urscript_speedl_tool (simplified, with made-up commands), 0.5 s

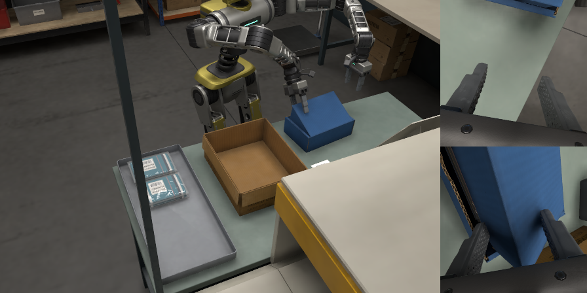R 338 1081 1458, 27 83 -48, 40 -55 -73, 60. L 571 1027 1573, 0 100 0, -49 1 87, 59. Base. Camera 1200, 0 66 75, 100 0 0

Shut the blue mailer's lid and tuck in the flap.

right: speedl(in_tool([0.000, -0.027, 0.004, 0.86, 0.00, 0.00]), a=5)
right: rq_move(98)
left: speedl(in_tool([0.050, 0.011, -0.001, -0.01, 0.01, -0.07]), a=5)
left: rq_move(117)
set_base([0.000, 0.000, 0.000])
